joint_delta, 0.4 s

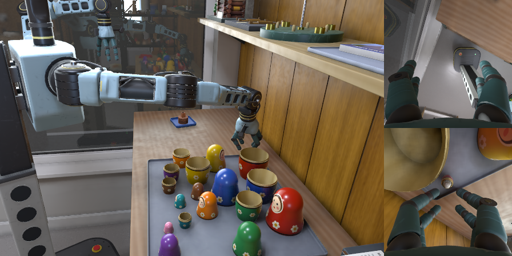R joints 88 36 -107 47 107 -62 -114, 652 -329 69, 22 13 -97, -51 86 0, 29, tips 19 -23 131, 19 23 131, -19 22 131, -19 -22 131. L joints 0 118 23 116 125 -96 124, 364 327 336, 0 0 -100, 0 -100 0, 112, tips 19 66 131, 19 -66 131, -19 -66 131, -19 66 131. Torso joints 707. Base. Camera -102 -1002 588, 53 74 -41, 82 -58 2

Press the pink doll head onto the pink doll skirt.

R630635456743426464762501t500500500i500500500m500500500r500500500 B500500500
